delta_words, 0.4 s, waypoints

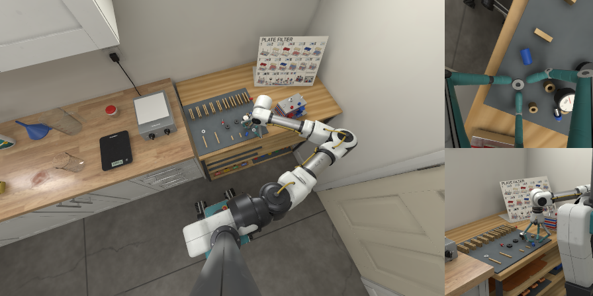R 198 986 495, 0 100 0, -30 0 95, 33, tips 0 -22 167, 20 11 167, -20 11 168. Base. Camera 974, 0 93 36, 100 0 0

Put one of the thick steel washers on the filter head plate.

R right 1 down 2 close 9t500504501i495498500m504498500
